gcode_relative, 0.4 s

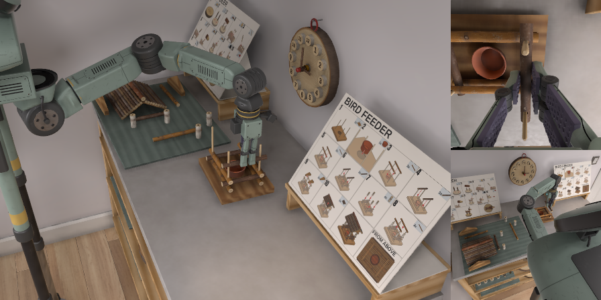R 753 -281 125, -1 0 -100, -3 -100 0, 14. Base. Camera 233 -1357 982, 32 76 -57, 92 -38 1

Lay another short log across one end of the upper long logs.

G91 G1 X-0.1 Y0.0 Z-31.7 A0.0 B0.0 C0.0 S8.4
